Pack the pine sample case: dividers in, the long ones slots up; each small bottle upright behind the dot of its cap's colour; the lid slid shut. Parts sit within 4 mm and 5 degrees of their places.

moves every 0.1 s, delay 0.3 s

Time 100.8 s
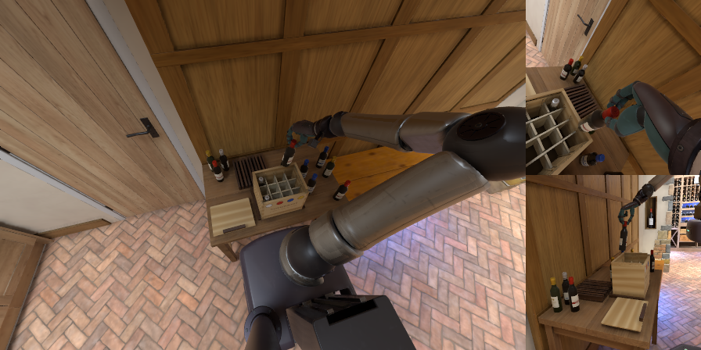C557 R535644382487598514426481564015t515533624i523563626m505562625r490542556l478542551e582547291

R478509463501490502500
R484506473
R491503484
hold
hold
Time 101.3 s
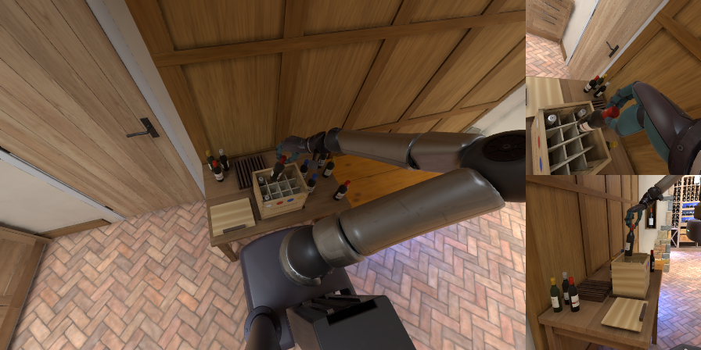C557 R524648364480597513414476544015t515533624i524562625m505563625r490543556l478542551e589552285

R499499498500500501500
hold
R500498499
R500500499
R499509500
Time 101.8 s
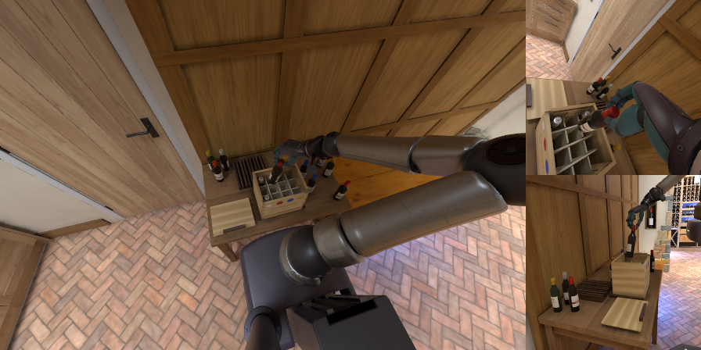C557 R522649362479597512413476544015t515533624i524562625m505563625r490543556l478542551e590552284

R498520500
R498530499
R499534499
R501532497
R503527496
